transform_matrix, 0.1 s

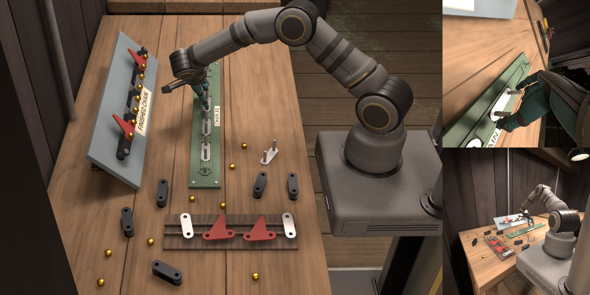R 460 -297 42, -34 0 -94, 0 -100 0, 46, tips 12 -1 104, 13 78 105, 5 37 61. Base. Camera 439 958 984, -1 -74 -67, -100 2 0
matrix: 0.940 0.000 -0.341 0.460 0.001 -1.000 0.002 -0.297 -0.341 -0.002 -0.940 0.042; gripper: 0.046; thumb: 0.012 -0.001 0.104; index: 0.013 0.078 0.105; middle: 0.005 0.037 0.061
base: 0.000 0.000 0.000

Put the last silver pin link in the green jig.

matrix: 0.941 0.009 -0.337 0.460 0.009 -1.000 -0.001 -0.296 -0.337 -0.002 -0.941 0.053; gripper: 0.045; thumb: 0.012 0.000 0.104; middle: 0.005 0.037 0.062
